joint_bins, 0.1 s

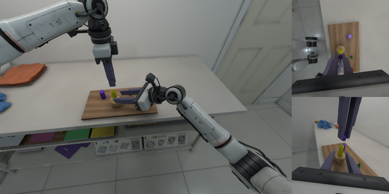R joints 38 12 -44 92 -116 49 -28, 537 133 88, 32 87 -38, 94 -35 -1, 45. L joints 96 26 -82 73 -88 102 149, 548 156 163, 0 0 -100, 98 19 0, 17. Torso joints 278. Camera 151 3 470, 71 2 -70, 3 -100 0

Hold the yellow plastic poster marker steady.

130 123 126 120 127 125 126 89 127 129 128 128 128 127 129 0 128
